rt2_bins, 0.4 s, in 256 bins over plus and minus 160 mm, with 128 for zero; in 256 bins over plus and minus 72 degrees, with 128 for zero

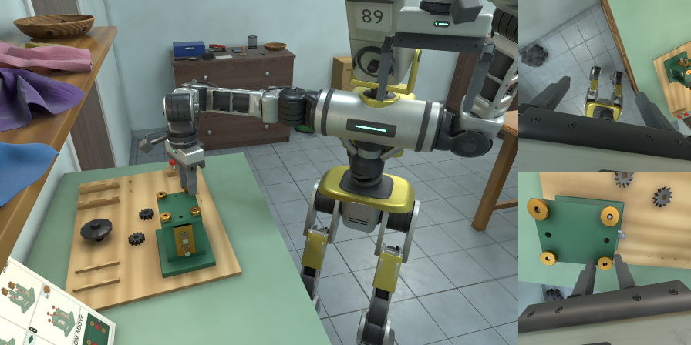R 350 -388 993, 0 0 -100, -49 -87 0, 32. L 392 94 1305, 0 0 -100, 0 -100 0, 110. Base. Camera 969 80 1486, -78 -35 -51, -40 91 0

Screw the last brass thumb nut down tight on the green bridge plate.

0 128 128 128 128 129 162 255 128 128 128 128 128 128 0 128 128 128
